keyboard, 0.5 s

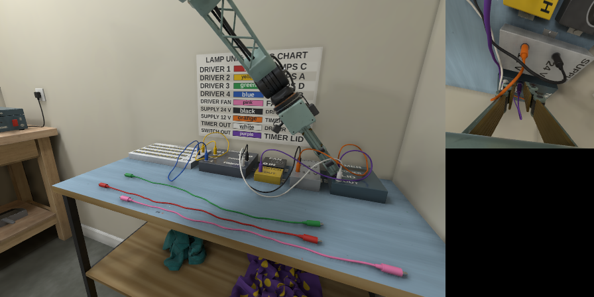R 355 245 624, 60 78 -17, 26 1 97, 23. Camera 1155, 0 29 96, 100 0 0

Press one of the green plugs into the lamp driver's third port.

> a32 r54 w8 i1 j2
